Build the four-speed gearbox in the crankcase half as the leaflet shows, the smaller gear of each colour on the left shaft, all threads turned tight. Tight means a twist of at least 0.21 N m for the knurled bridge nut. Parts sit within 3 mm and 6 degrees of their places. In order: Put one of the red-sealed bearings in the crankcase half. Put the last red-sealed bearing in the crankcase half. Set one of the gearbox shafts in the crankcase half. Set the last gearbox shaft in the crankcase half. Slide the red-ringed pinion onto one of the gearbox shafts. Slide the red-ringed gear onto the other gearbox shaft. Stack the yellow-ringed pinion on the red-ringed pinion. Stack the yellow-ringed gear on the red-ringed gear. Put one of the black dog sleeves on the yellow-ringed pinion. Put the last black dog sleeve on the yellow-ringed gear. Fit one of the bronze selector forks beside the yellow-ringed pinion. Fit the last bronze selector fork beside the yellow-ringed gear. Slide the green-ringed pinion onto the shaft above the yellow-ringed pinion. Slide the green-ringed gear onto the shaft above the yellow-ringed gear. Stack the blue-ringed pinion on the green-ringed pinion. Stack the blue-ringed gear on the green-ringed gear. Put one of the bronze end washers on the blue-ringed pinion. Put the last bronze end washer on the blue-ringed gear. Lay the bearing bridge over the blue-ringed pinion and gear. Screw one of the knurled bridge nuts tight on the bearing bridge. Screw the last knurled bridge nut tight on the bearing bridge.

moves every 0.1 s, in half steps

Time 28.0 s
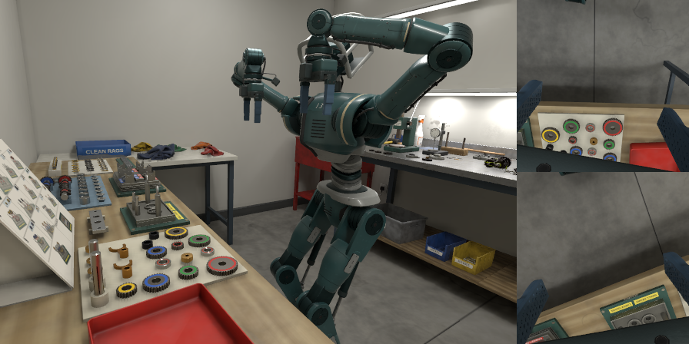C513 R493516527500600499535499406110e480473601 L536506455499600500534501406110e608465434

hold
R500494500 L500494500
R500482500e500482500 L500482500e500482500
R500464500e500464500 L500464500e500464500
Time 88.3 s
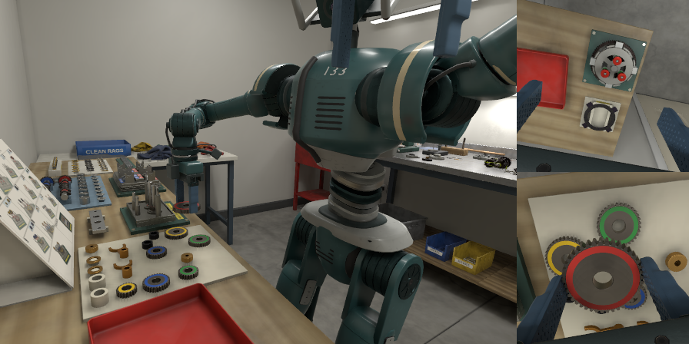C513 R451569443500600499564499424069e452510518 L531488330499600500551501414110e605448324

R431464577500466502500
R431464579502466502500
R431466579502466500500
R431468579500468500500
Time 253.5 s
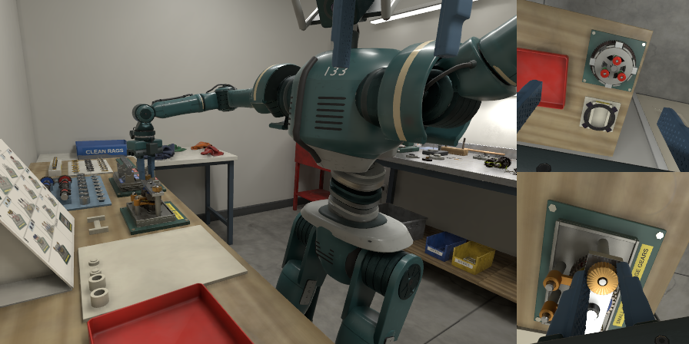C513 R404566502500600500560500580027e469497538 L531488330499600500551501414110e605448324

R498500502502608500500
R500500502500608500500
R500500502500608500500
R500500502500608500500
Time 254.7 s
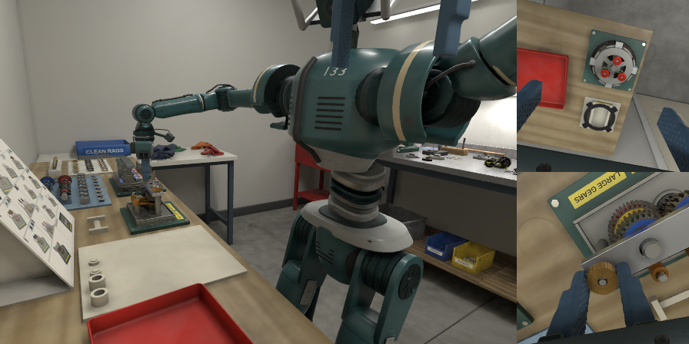C513 R404566502499600500516500401027e470497538 L531488330499600500551501414110e605448324

R502500502500606498500
R502500502500606500500
R502500500500606500500
R502500500500606498500
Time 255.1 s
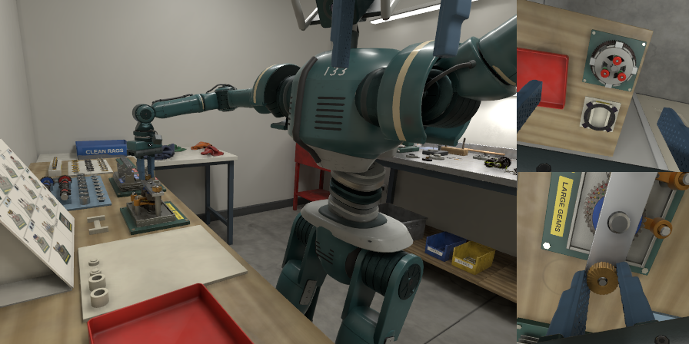C513 R404566503499600500443500418027e470497538 L531488330499600500551501414110e605448324

R502500500500606498500
R502500500500606500500
R502500500500606500500
R500500500500606500500
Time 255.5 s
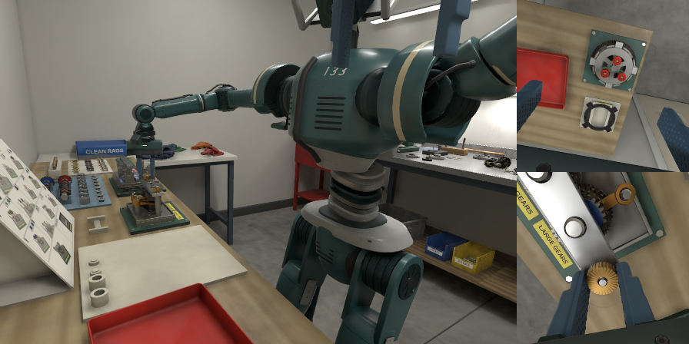C513 R404566503499600500402499482027e470497538 L531488330499600500551501414110e605448324

R500500500500606500500
R500500500500606500500
R500500500500604500500
R500500500500586500500
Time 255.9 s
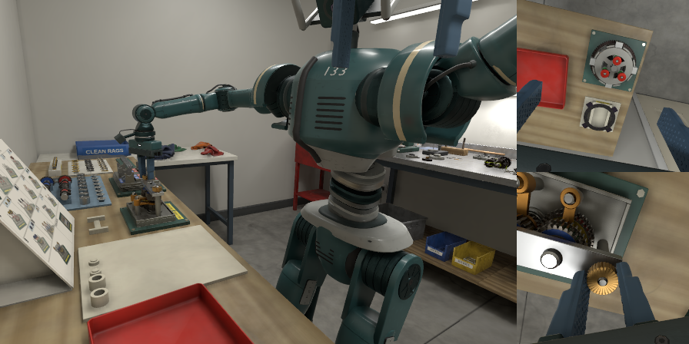C513 R404566503499600500416499554027e470497538 L531488330499600500551501414110e605448324

R500500500500564500500
R500500500500536500500
hold
hold
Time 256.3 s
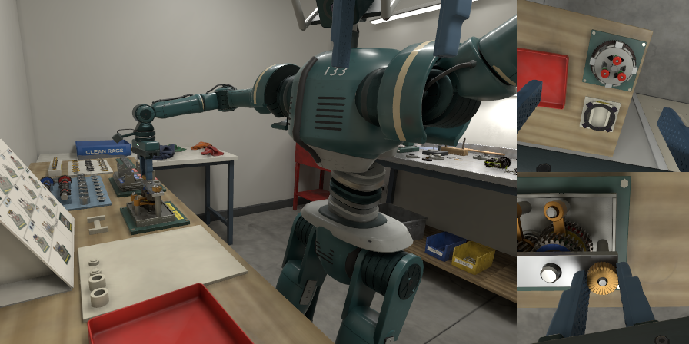C513 R404566503499600500430499572027e470497538 L531488330499600500551501414110e605448324

hold
R500500500500500500510
R500500500500498500508
R500500500500478500500
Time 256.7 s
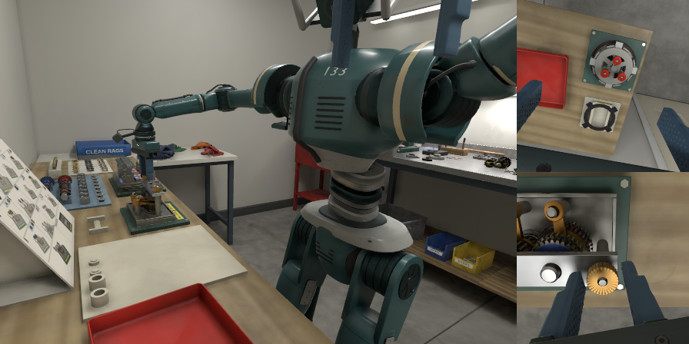C513 R404566503499600500429499570035e470497538 L531488330499600500551501414110e605448324

R500500500500452500500
R500500500500426500500
R500500500500406500500
R500500500500396500500
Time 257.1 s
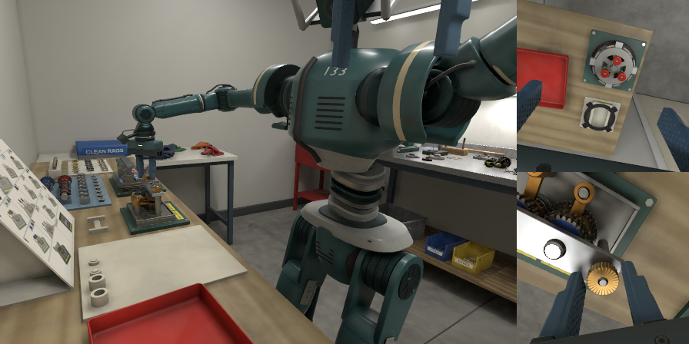C513 R404566503499600500402499520035e470497538 L531488330499600500551501414110e605448324

R500500500500394500500
R500500500500394500500
R500500500500394500500
R500500500500394500500
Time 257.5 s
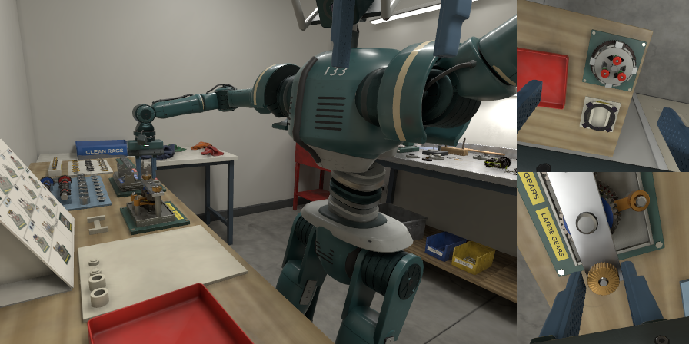C513 R404566503499600500417499445035e470497538 L531488330499600500551501414110e605448324

R500500500500394500500
R500500500500394500500
R500500500500394500500
R500500500500394500500
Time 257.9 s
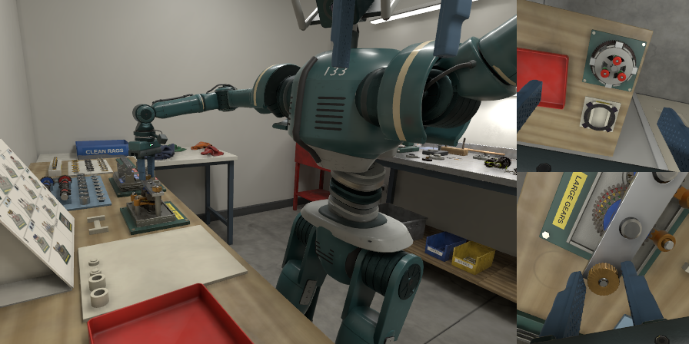C513 R404566503499600500479500402035e470497538 L531488330499600500551501414110e605448324

R500500500500394500500
R500500500500394500500
R500500500500394500500
R500500500500394500500
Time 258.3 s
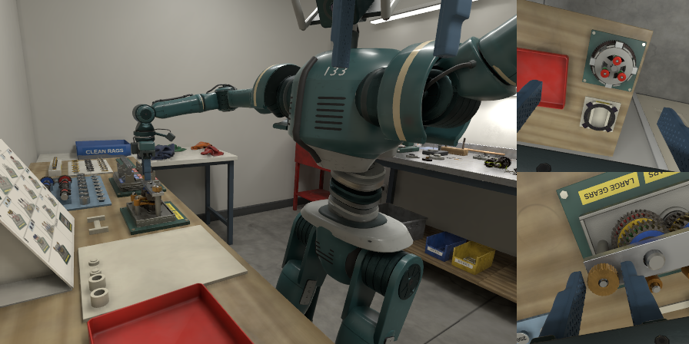C513 R404566503499600500554500416035e470497538 L531488330499600500551501414110e605448324

R500500500500394500500
R500500500500392500500
R500500500500394500500
R500500500500394500500
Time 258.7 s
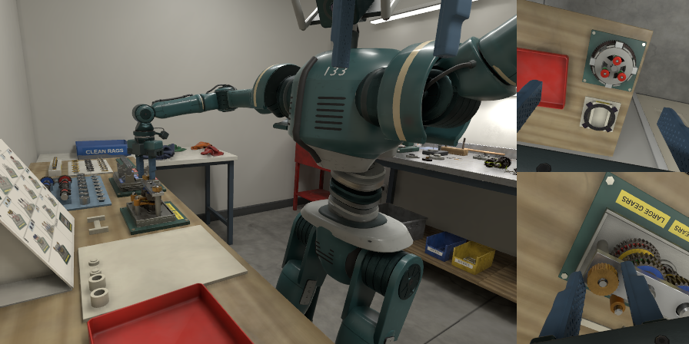C513 R404566503500600500598500478035e469497538 L531488330499600500551501414110e605448324

R500500500500394502500
R500500500500394502500
R500500500500394500500
R500500500500394500500
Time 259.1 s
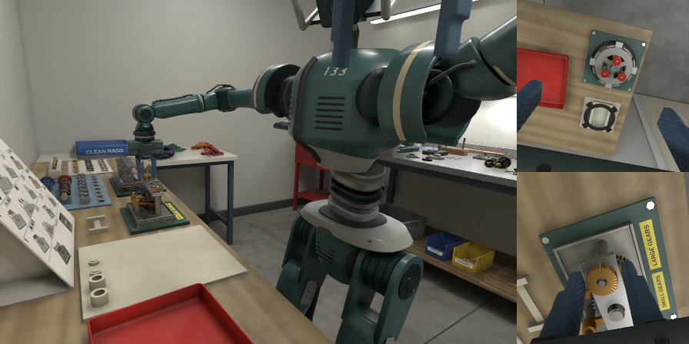C513 R404566503500600500585500553035e470497538 L531488330499600500551501414110e605448324

R500500500500394500500
R500500500500394502500
R500500500500394502500
R500500502500394500500
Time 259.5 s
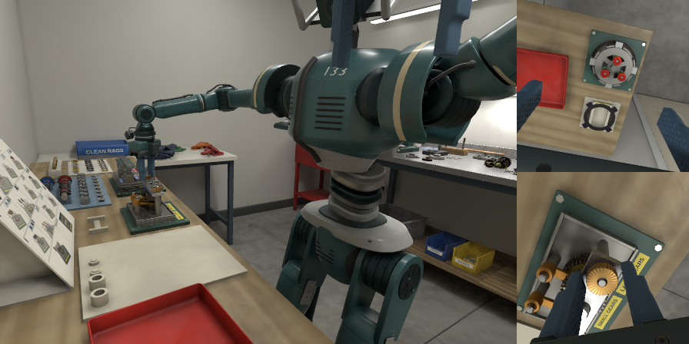C513 R404566503499600500523500597035e470497538 L531488330499600500551501414110e605448324

R500500500500396500500
R500502500500414500500
R500500500500436500465
R500500500500466500500
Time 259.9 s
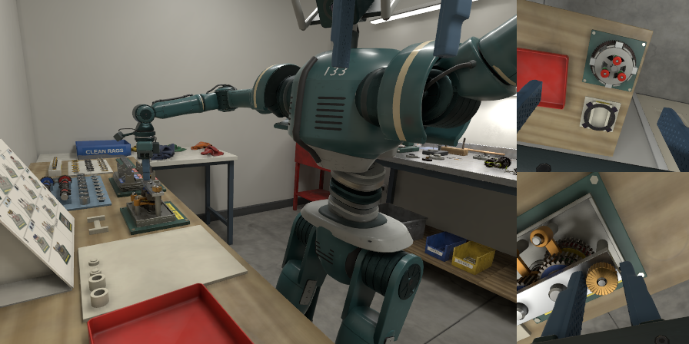C513 R404566503500600500467500594028e470497538 L531488330499600500551501414110e605448324

R500500500500492500500
R500500500500522500500
R500500500500548500500
R500500500500576500500
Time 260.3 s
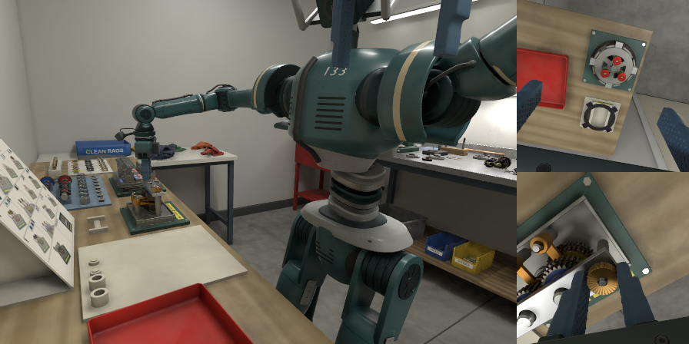C513 R404566502499600500489500599027e470497538 L531488330499600500551501414110e605448324

R500500502500596500500
R500500502500604500500
R500500502500606500500
R500500502500606500500
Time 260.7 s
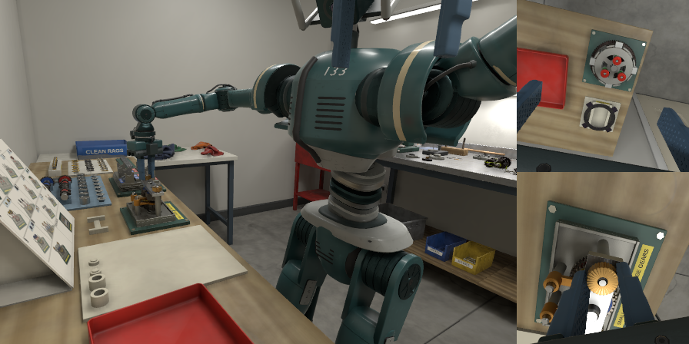C513 R404566502499600500560501580027e470497538 L531488330499600500551501414110e605448324

R500500502500606500500
R500500502500606498500
R500500502500606498500
R500500502500606500500
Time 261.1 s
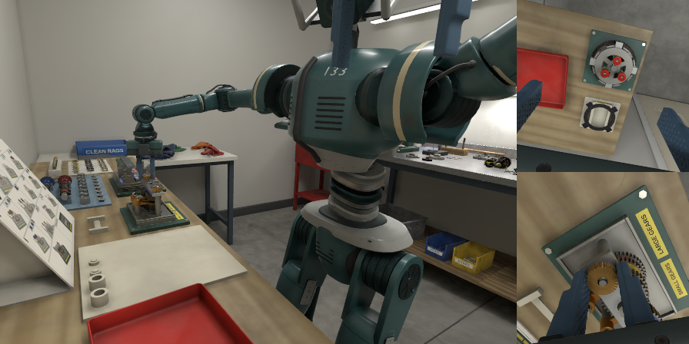C513 R404566502499600500599501515027e470497538 L531488330499600500551501414110e605448324

R500500502502606500500
R500500502500606498500
R500500502500606500500
R500500502500606500500
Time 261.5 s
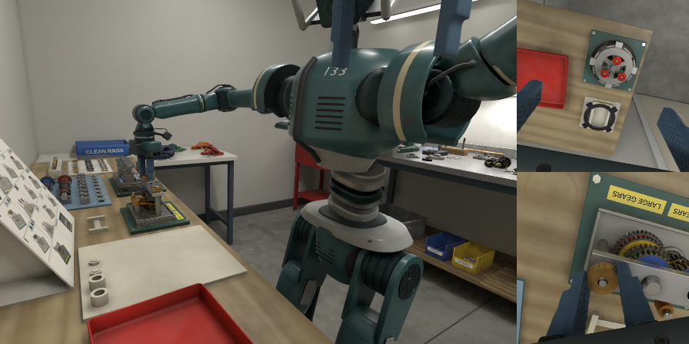C513 R404566502499600500581501441027e470497538 L531488330499600500551501414110e605448324

R502500502500606498500
R502500502500606498500
R502500502500606498500
R502500502500606498500
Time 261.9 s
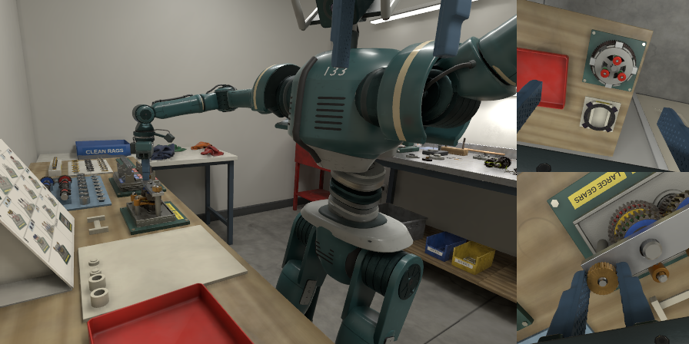C513 R404566502499600500516500401027e470497538 L531488330499600500551501414110e605448324

R502500502500606498500
R502500502500608498500
R502500502500606500500
R502500500500606500500
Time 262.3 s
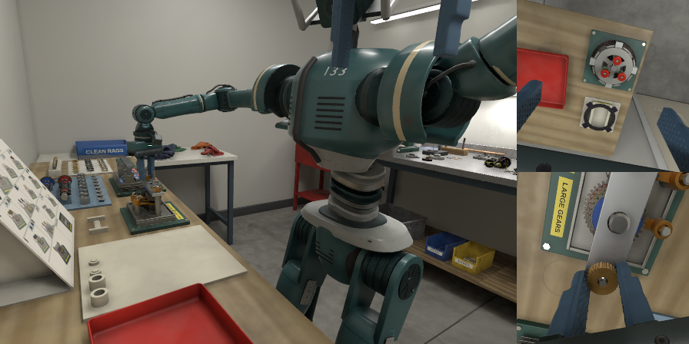C513 R404567503499600500442500418027e470497538 L531488330499600500551501414110e605448324

R502500500500606500500
R502500500500606500500
R502500500500606498500
R502500500500606498500
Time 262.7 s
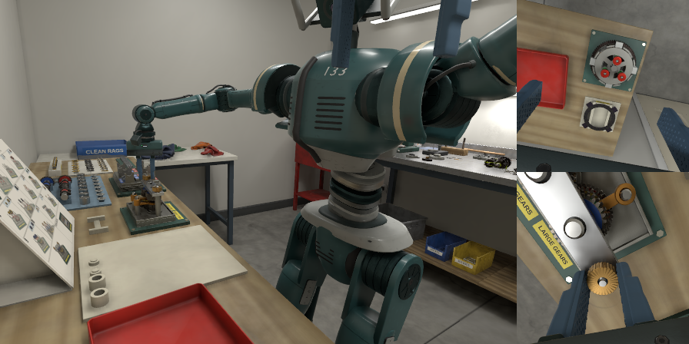C513 R404567503499600500402499483027e470497538 L531488330499600500551501414110e605448324

R500500500500606500500
R500500500500606500500
R500500500500604500500
R500500500500586500500
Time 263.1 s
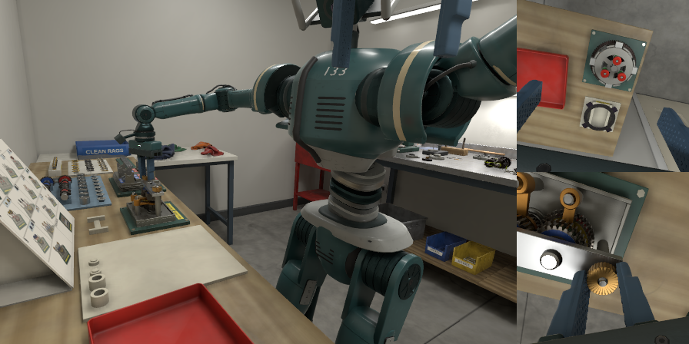C513 R404567503499600500416499555027e470497538 L531488330499600500551501414110e605448324

R500500500500564500500
R500500500500536500500
hold
hold
